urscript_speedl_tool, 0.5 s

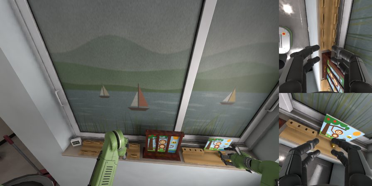R 567 640 369, 3 70 71, 92 -31 26, 32, tips 19 -24 146, 18 24 146, -18 23 146, -18 -24 146. L -102 594 375, 3 91 42, 7 -42 90, 31, tips 19 24 147, 18 -24 147, -18 -24 146, -18 24 147. Base. Camera 1703, 0 45 89, 100 0 0

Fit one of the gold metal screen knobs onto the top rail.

speedl(in_tool([-0.109, 0.057, 0.067, -0.27, 0.19, 0.60]), a=5) # right
rq_move(191) # right
set_thumb([0.000, 0.000, 0.000]) # right
set_index([0.000, 0.000, 0.000]) # right
set_middle([0.000, 0.000, 0.000]) # right
set_ring([0.000, 0.000, 0.000]) # right
speedl(in_tool([0.000, 0.000, 0.000, 0.00, 0.00, 0.00]), a=5) # left
rq_move(190) # left
set_thumb([0.000, 0.000, 0.000]) # left
set_index([0.000, 0.000, 0.000]) # left
set_middle([0.000, 0.000, 0.000]) # left
set_ring([0.000, 0.000, 0.000]) # left
set_base([0.000, 0.000, 0.000])
